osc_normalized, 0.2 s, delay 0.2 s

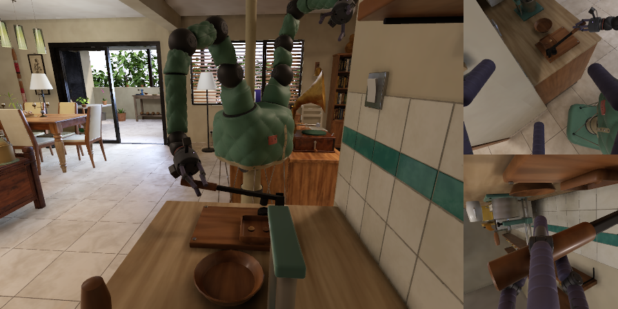R 329 -559 112, 89 -24 -38, 7 91 -41, 33. L 388 36 617, 23 -79 -57, -86 -43 25, 102. Camera 919 -930 413, -73 62 -28, 65 76 0

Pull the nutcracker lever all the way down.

[0.000, -0.003, -0.044, 0.056, -0.006, 0.001, 0.61, 0.001, 0.001, 0.000, 0.000, 0.000, 0.000, -1.00]
